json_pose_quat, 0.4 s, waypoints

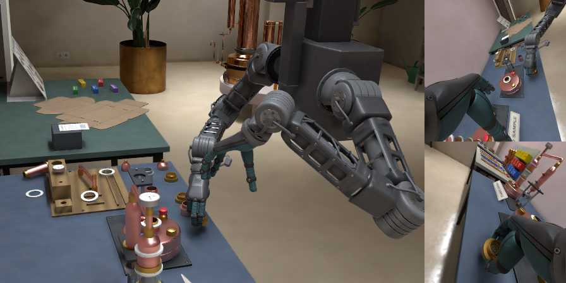R 340 -53 37, 0 -1 -100, 50 87 0, 47, tips 15 16 124, 24 77 125, 6 78 125, -10 43 56. L 390 300 332, 0 -1 -100, -58 82 0, 96, tips 15 12 123, 21 -106 124, 4 -106 125, -13 -107 122. Base. Camera 839 1360 851, -33 -88 -35, -94 33 5
{"right": {"position": [0.340, -0.053, 0.037], "rotation": [0.001, 0.258, 0.966, -0.003], "gripper": 0.047, "thumb": [0.015, 0.016, 0.124], "index": [0.024, 0.077, 0.125], "middle": [0.006, 0.078, 0.125], "ring": [-0.010, 0.043, 0.056]}, "left": {"position": [0.390, 0.300, 0.332], "rotation": [0.001, 0.303, -0.953, 0.002], "gripper": 0.096, "thumb": [0.015, 0.012, 0.123], "index": [0.021, -0.106, 0.124], "middle": [0.004, -0.106, 0.125], "ring": [-0.013, -0.107, 0.122]}, "base": [0.000, 0.000, 0.000]}

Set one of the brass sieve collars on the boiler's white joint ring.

{"right": {"position": [0.424, 0.000, 0.137], "gripper": 0.032, "thumb": [0.016, 0.032, 0.121], "index": [0.023, 0.069, 0.124], "middle": [0.006, 0.068, 0.123]}, "left": {"position": [0.390, 0.299, 0.332]}}
